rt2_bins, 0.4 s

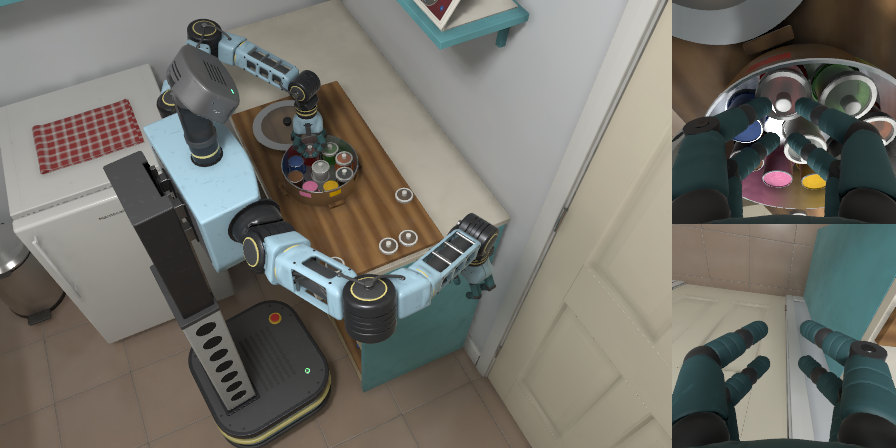R 456 -441 150, 11 0 -99, 0 100 0, 26, tips 19 -21 131, 19 21 131, -19 21 131, -19 -21 131. L 388 185 83, -5 -9 -99, 89 -46 -1, 18, tips 18 17 130, 19 -18 130, -19 -11 130, -19 11 130. Base. Camera -129 -873 1337, 28 51 -81, 85 -53 -4

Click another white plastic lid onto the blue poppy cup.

0 128 128 128 128 128 128 195 128 128 128 128 128 128 128 128 128 128 128 128 103 63 148 129 127 144 197 128 128 128 128 129 128 128 125 128 128 131 128 128 128 128
